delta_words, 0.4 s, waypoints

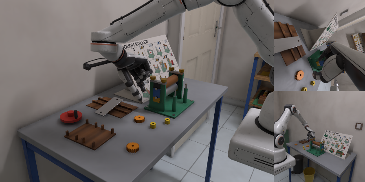R 17 380 925, 44 90 -3, 23 -8 97, 33, tips 21 29 177, 22 104 178, 9 62 106, -14 57 94, -30 56 85. Base. Camera 496, 0 38 93, 100 -1 0

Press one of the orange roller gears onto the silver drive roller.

R right 6 down 45 near 37 tipnear 5 ccw 14 tipright 3 open 1t500500500i499500500m500500500r500500500l501500500 B500500500
